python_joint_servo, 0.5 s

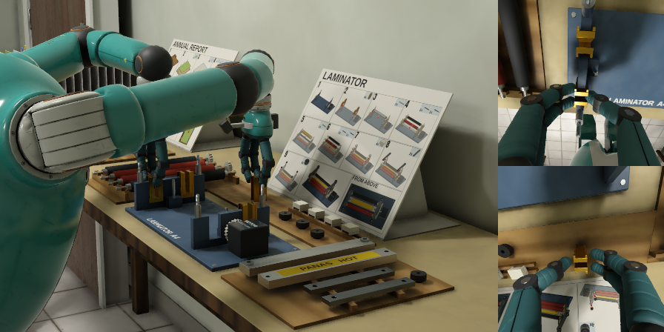R joints 125 15 -80 46 97 -89 -28, 591 93 858, 2 -1 -100, 9 100 0, 28, tips 0 -23 145, 12 22 147, -12 22 146. L joints 114 71 -72 132 -79 89 -2, 376 149 873, -2 3 -100, 1 -100 -3, 13, tips 0 15 145, 12 -15 146, -12 -15 146. Torso joints 363. Base. Camera -274 -1378 1308, 48 84 -24, 87 -50 0
right.servo_j([2.184, 0.269, -1.403, 0.801, 1.685, -1.555, -0.485])
right.gripper.move(0.028)
right.move_thumb(0.000, -0.023, 0.145)
right.move_index(0.012, 0.022, 0.147)
right.move_middle(-0.012, 0.022, 0.146)
left.servo_j([1.990, 1.239, -1.256, 2.311, -1.384, 1.552, -0.038])
left.gripper.move(0.013)
left.move_thumb(0.000, 0.015, 0.145)
left.move_index(0.012, -0.015, 0.146)
left.move_middle(-0.012, -0.015, 0.146)
torso.move(0.363)
base.move(0.000, 0.000, 0.000)

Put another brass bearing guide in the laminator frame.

right.gripper.move(0.001)
right.move_thumb(0.000, -0.015, 0.145)
right.move_index(0.012, 0.014, 0.147)
right.move_middle(-0.012, 0.014, 0.146)
left.gripper.move(0.021)
left.move_thumb(0.000, 0.020, 0.145)
left.move_index(0.012, -0.020, 0.146)
left.move_middle(-0.012, -0.020, 0.146)
